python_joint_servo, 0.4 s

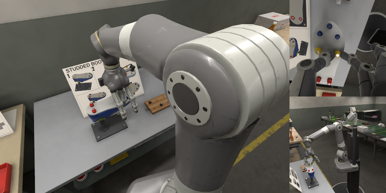R joints -35 4 -17 107 -23 82 151, 479 148 215, 0 0 -100, -92 -40 0, 12, tips 0 -19 175, 30 94 176, 0 16 178, -30 95 176. Torso joints 603. Base. Head -14 46. Camera 18 137 694, 68 -17 -72, -24 -97 0
arm.servo_j([-0.619, 0.062, -0.290, 1.869, -0.393, 1.438, 2.639])
arm.gripper.move(0.012)
arm.move_thumb(0.000, -0.019, 0.175)
arm.move_index(0.030, 0.094, 0.176)
arm.move_middle(0.000, 0.016, 0.178)
arm.move_ring(-0.030, 0.095, 0.176)
torso.move(0.603)
base.move(0.000, 0.000, 0.000)
head.move(-0.245, 0.800)

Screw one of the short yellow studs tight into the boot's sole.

arm.servo_j([-0.624, 0.062, -0.295, 1.866, -0.395, 1.443, 2.888])
arm.gripper.move(0.017)
arm.move_thumb(0.000, -0.022, 0.175)
arm.move_middle(0.000, 0.019, 0.178)
